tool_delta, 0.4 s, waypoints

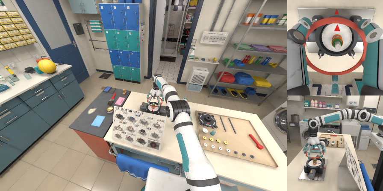R 113 697 711, -1 100 -2, -38 1 92, 147, tips 0 -85 148, 79 -25 147, 47 65 148, -47 65 147, -79 -25 147. Base. Head 15 41. Camera 860, 0 66 75, 100 0 0

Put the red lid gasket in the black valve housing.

R506507545499500500485t500506501i480507503m489487502r512485503l520508503 B500500500
